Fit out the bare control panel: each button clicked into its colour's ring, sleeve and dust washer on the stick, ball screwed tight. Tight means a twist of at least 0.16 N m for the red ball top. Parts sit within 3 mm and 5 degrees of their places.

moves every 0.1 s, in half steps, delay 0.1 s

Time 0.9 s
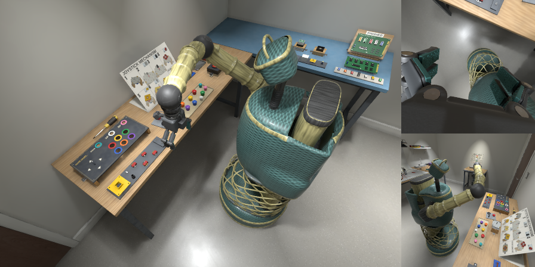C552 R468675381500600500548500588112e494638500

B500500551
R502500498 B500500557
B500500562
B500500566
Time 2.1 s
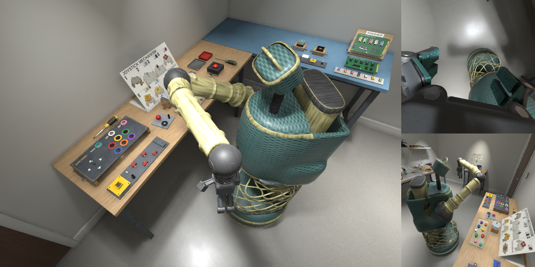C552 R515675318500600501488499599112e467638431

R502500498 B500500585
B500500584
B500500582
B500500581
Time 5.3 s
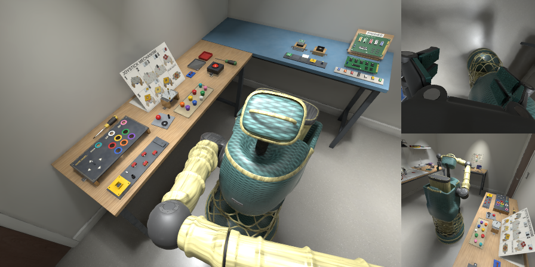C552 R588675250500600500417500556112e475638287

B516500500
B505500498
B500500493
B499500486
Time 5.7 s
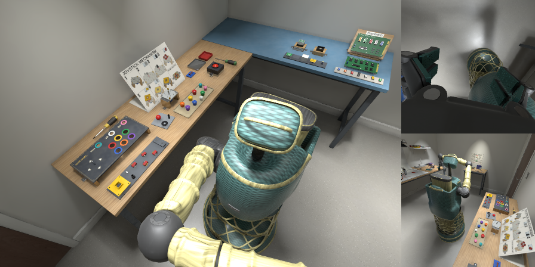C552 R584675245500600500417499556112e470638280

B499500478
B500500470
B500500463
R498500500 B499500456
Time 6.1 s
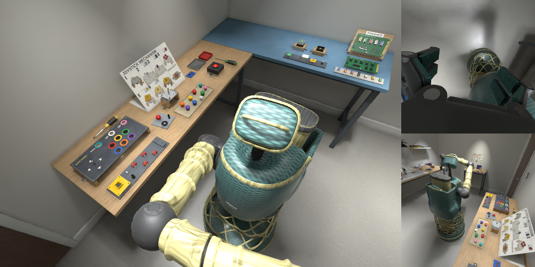C552 R575675243499600500422499562112e465638286

R498500500 B499500449
B500500443
B500500438
B500500433
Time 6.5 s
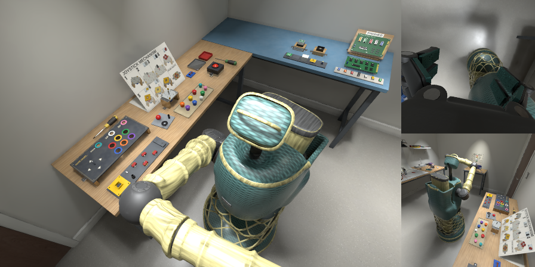C552 R554675242500600500433499574112e453638300

R500498502 B500500429
B500500424
B500500421
B500500420
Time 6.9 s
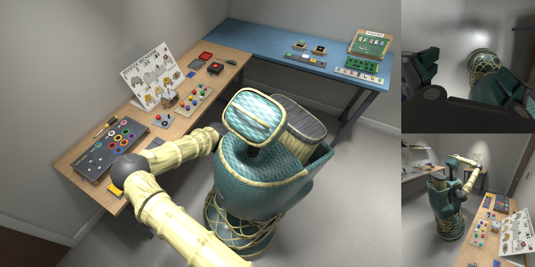C552 R526675245500600500450499587112e441638324

R500500500 B500500418
B500500417
B500500415
B500500417
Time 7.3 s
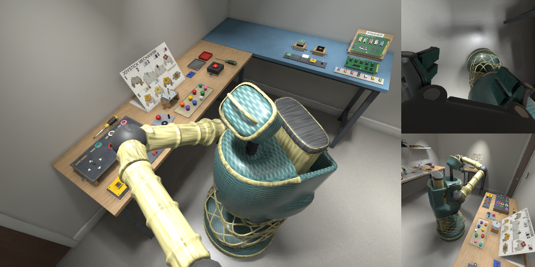C552 R496675256500600501474499596112e433638353

B500500419
B500500421
B500500422
B500500426
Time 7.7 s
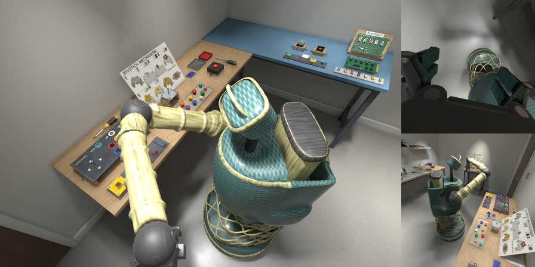C552 R470675274500600500498500600112e432638384

B500500430
B500500435
B500500440
R502500498 B500500445
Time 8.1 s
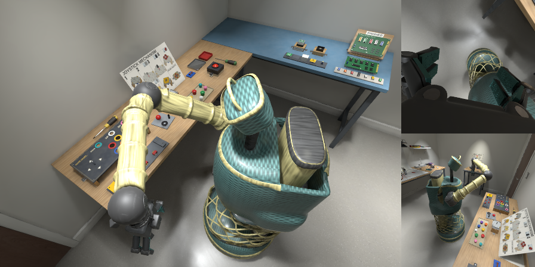C552 R452675293500600500518500598112e438638409

B500500451
B500500459
B500500466
B500500473
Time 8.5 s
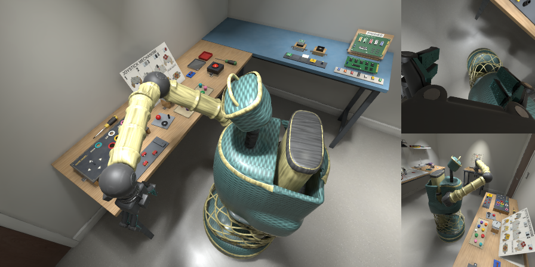C552 R442675308500600500532500595112e445638426

B500500480
R502500498 B500500488
hold
hold
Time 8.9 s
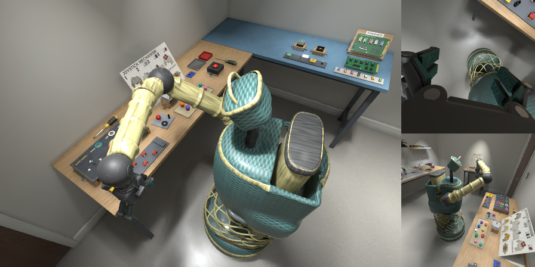C552 R439675314500600500537500593112e449638433

R500500500500500500460 B500500500
R501500506500500500460
R502502514500500500460
R505508538500502500460
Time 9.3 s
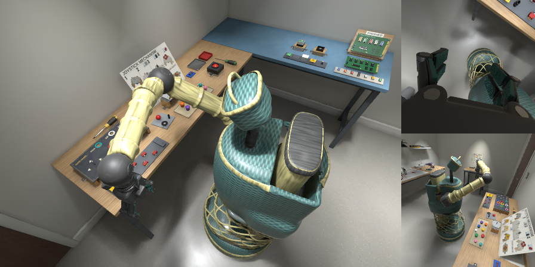C552 R439675315500600500537500593075e449638434

R511514563500502500472
R514518591498502500500
R515520609500504500500
R516522621
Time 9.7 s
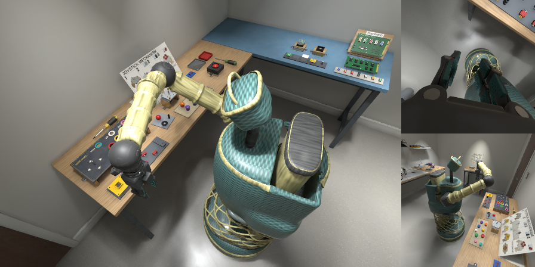C552 R441678330499600500538501592043e450640447

R519524625500504498500
R519524623500504498500
R519524625502504498500
R519524625502504500500
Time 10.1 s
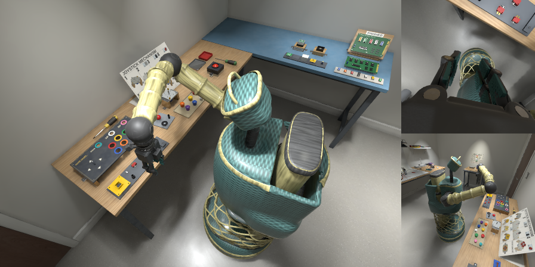C552 R445683357500600499541501591043e454645473

R519524623502504500500
R521524624502504498500e551544610
R521524622502504498500
R519524625502504500500
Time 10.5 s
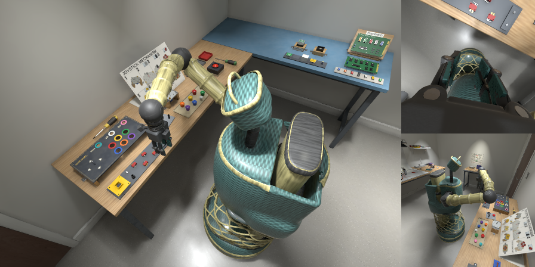C552 R449689384500600499544501590043e465653499

R521522624502504500500
R521524622502504498500e582550598
R520524620502504498500e585554593
R521524622502504500500e595554588
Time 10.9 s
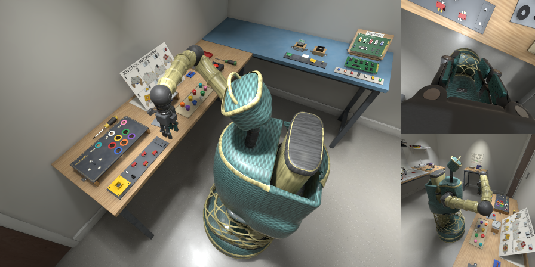C552 R452694411500600499546501589043e481663522

R523522622502504500500e602552583
R523524622502504500500e609554576
R521524624502504500500e614552567
R523524622502504498500e631528559
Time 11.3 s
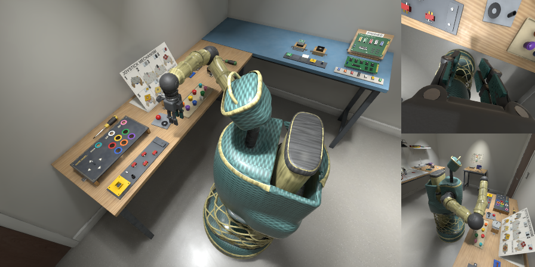C552 R457699437499600499549501587043e503675541

R523522624502504498500e652500548
R525522622502504500500e645510539
R525522622e625538531
R523524622502504500500
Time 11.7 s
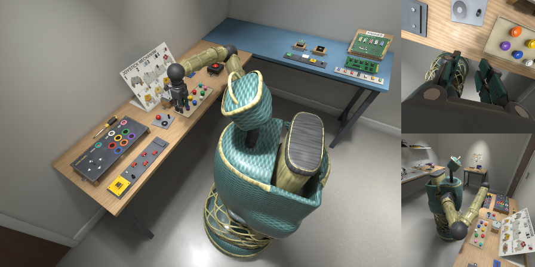C552 R462704464500600499551501586043e533680552

R523524622502504500500
R522520620502504500500
R525522622502504500500
R525524624502504500500
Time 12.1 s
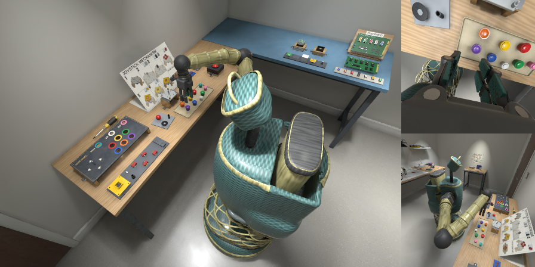C552 R466710491500600499554501584043e558690557

R522524620502504502500
R521526614502504500500
R523526608502504500500
R519526596
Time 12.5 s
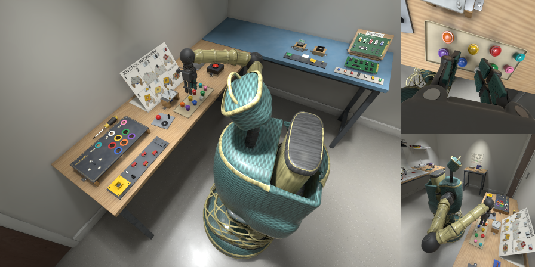C552 R471716516500600499556501583043e577698556

R517526580502502500500
R510528559504502499500
R506530542
R503526520502502500500
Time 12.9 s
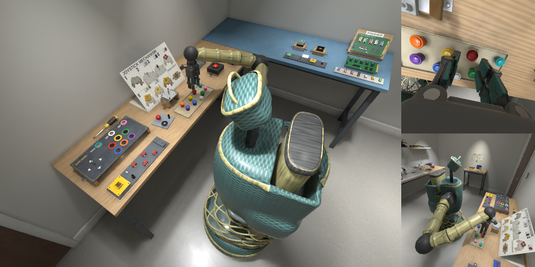C552 R475722532500600500558500582043e587702555

R501520506
R500512500
hold
R498500498
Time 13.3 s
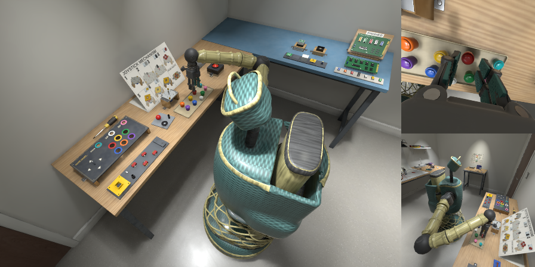C552 R475726534500600500558500581043e589703554

hold
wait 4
R499498496
hold
hold
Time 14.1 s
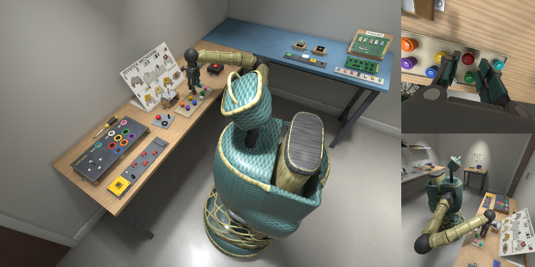C552 R475726534500600500558500581043e589703554

hold
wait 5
R500500498e506492497
Re506490497
hold
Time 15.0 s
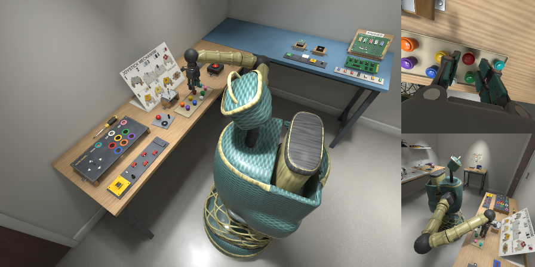C552 R475726534500600500558500581043e589702554

hold
Re504494497
hold
hold
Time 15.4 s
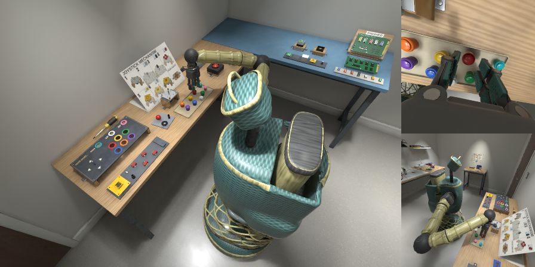C552 R475726534500600500558500581043e590701554

R500502498e504492497
Re504488497
R498498498
hold
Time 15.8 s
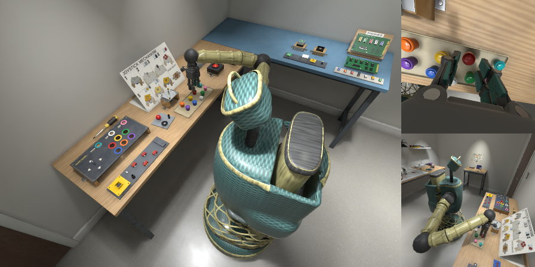C552 R475726534500600500558499581043e590699554

Re504490497
R500498498
R500496498498498502500
R500500498e506494497
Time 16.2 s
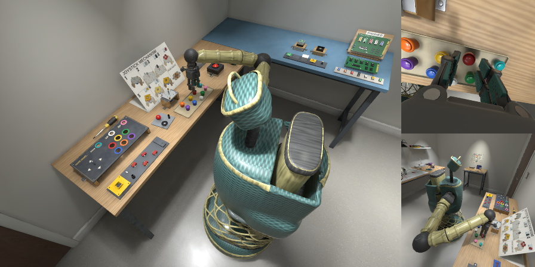C552 R475726534500600500558500581043e590698554

R500502498500500500500e504486497
Re502484498
hold
hold
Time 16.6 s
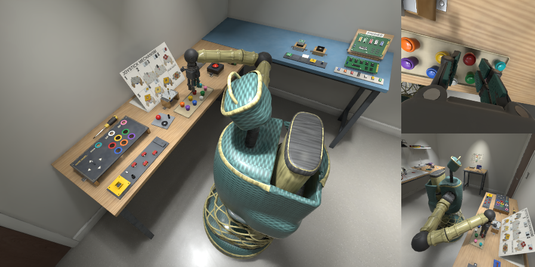C552 R475726534500600500558500581043e591696553

Re502488498
hold
Re504486497
R500500498
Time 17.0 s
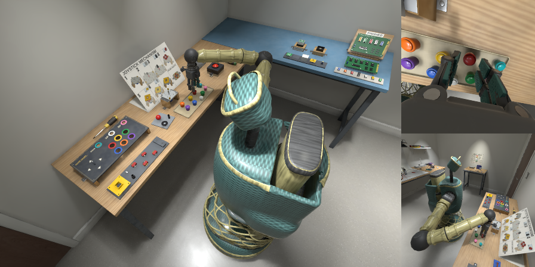C552 R475726534500600500558500581043e592694553

Re501478496
R498500498
Re503478496
R500500498e503478496
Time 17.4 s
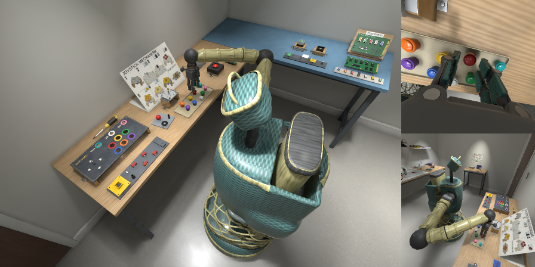C552 R475726534500600500558500581043e592690552

Re505478495
hold
hold
hold
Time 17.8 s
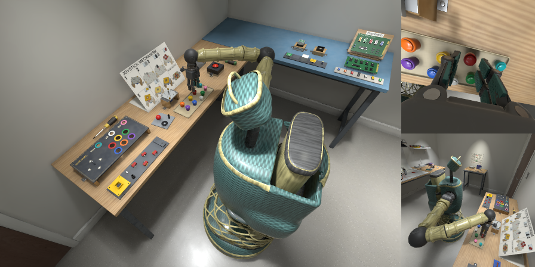C552 R475726534500600500558500581043e593686552

R498510502
R499522506e497526504
R499534506e497540506
R501538504e501542506
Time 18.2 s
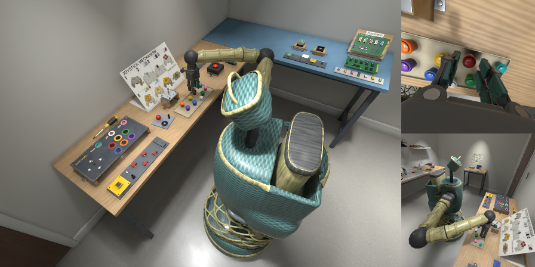C552 R474729535500600500558500581043e593689552

R502524500e503530504
R502512498e502518502
hold
hold
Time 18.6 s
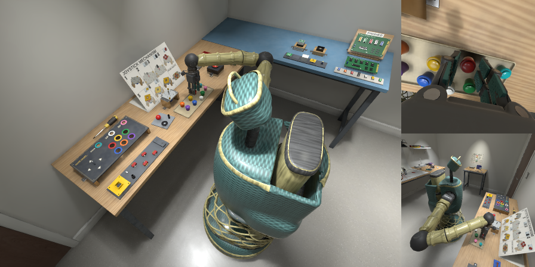C552 R475735535500600500558500581043e593695553

R498498500500500500460
R500498498500500500460
R500498498500500500460
hold
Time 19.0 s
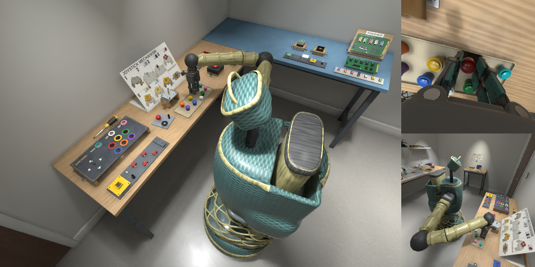C552 R475734535500600500558500581030e593695553

hold
hold
R500494500
R500484500
R500462498e494494501
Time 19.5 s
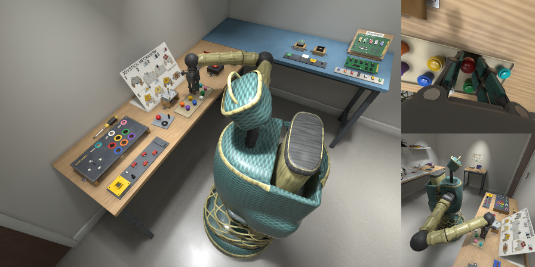C552 R475734535500600500558500581030e593695553

R495438495500498500500e484486502
R481420480500494498500e470454502
R463412463500490500500
R441422439500488500500
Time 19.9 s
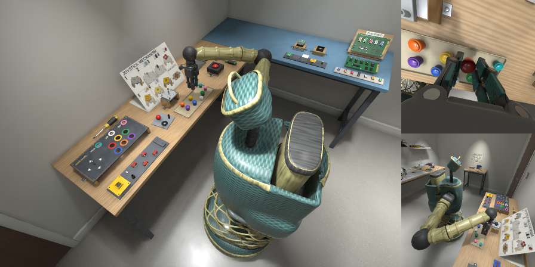C552 R472720533500600500556500583030e589690553

R427442421500488500500
R418464414500488500500
R416480413500488500500
R416492413498488502500
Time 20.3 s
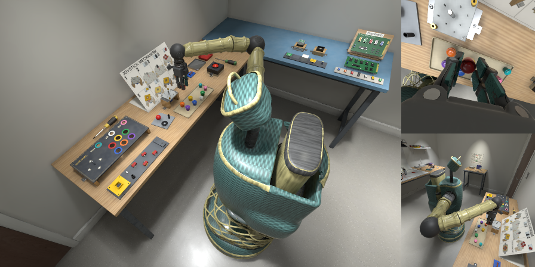C552 R456708516501600501548499588030e573667550

R413498411498488502500
R415498411498488502500
R413498411498488502500
R413500411500490502500
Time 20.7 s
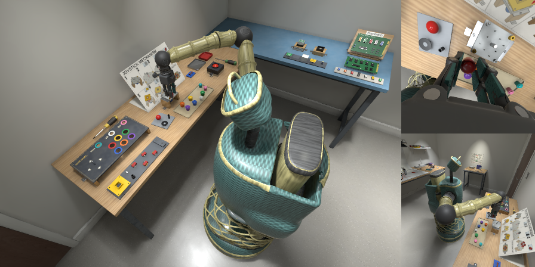C552 R438708496501600500540499592030e552650544

R414502413500490502500
R413500411498488502500
R414498413498488502500
R414500413500488502500
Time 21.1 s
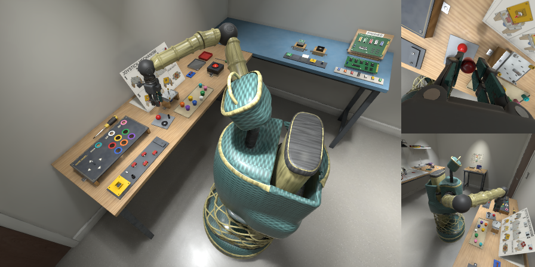C552 R419708476501600500531500595030e528639534

R413502411498488502500
R412500413498488502500
R412500415500488502500
R412500413500490502500
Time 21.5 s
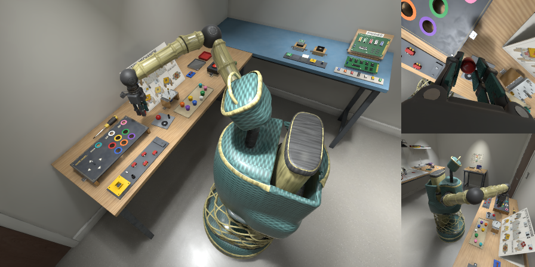C552 R401708457501600500523500597030e505635521

R411500411500490502500
R412500413498488502500e409502425
R414504415500488502500e413506423
R418506418500490502500e417512426
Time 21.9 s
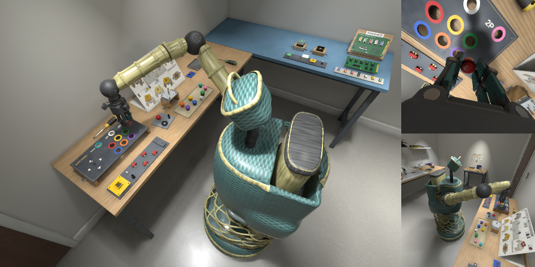C552 R382708437501600500514500599030e484635505

R421510424500490502500e424516428
R430514433498490502500e435520436
R442520445500492502500
R456524461500494502500
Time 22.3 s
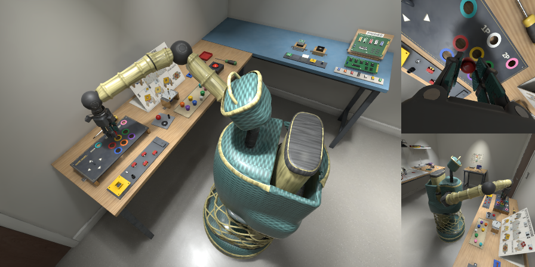C552 R367711420501600500507500600030e467638489

R470530476500496502500
R487528490
R496522499
R500512502
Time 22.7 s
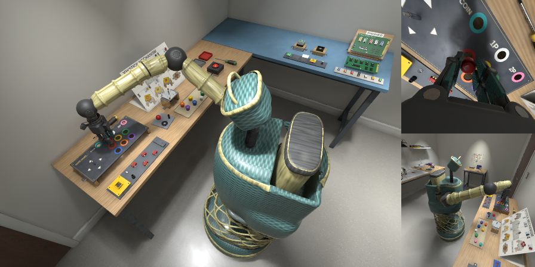C552 R361717415501600500504500600030e460642483

R500506502
hold
hold
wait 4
R502500502
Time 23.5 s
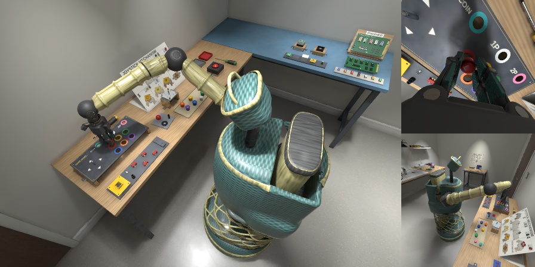C552 R361718415500600500504500600030e460643483

hold
R500498500
hold
R500500498
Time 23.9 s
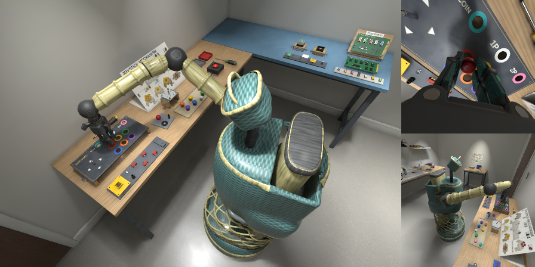C552 R361718416500600500504500600030e460643483

R497502496
R495506495
R495508495
R499510496
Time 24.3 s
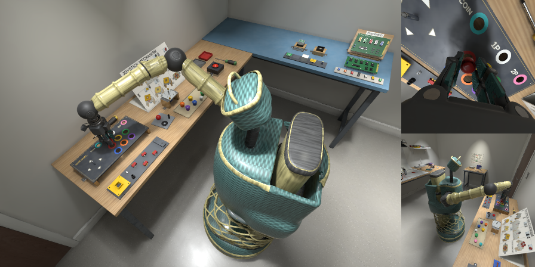C552 R361719415500600500504500600030e460644483

R502510500
R500510500
R500510500
R500510500
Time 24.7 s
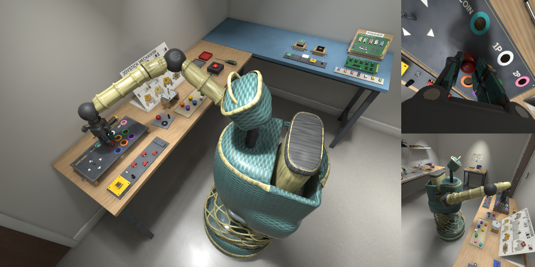C552 R361721415500600500504500600030e459645483

R500510500
R500512498
R500512498
R502512500
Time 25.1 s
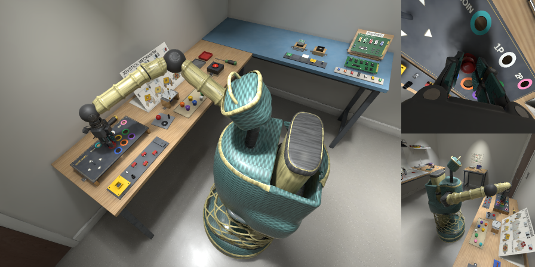C552 R361724415500600500504500600030e459646483

R502512500
R500512500
R500512500
R500510500
